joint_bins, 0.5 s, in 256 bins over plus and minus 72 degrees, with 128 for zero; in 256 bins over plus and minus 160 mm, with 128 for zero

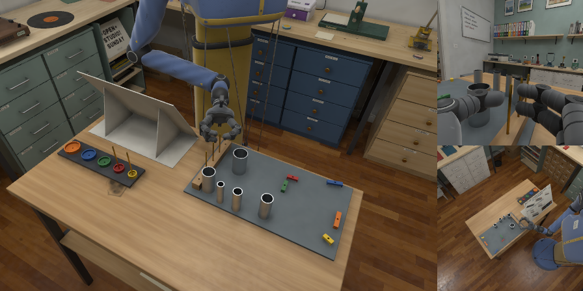R joints -19 24 -44 117 65 -2 93, 552 -223 111, 96 -29 0, -29 -96 0, 17, tips 0 -21 159, 15 19 160, -15 19 161. Torso joints 923. Base. Camera 1317 -474 853, -68 22 -70, 28 96 3

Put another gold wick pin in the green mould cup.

128 128 128 128 128 128 128 8 128 134 128 128 122 128 128 122 127 128 128 128 128
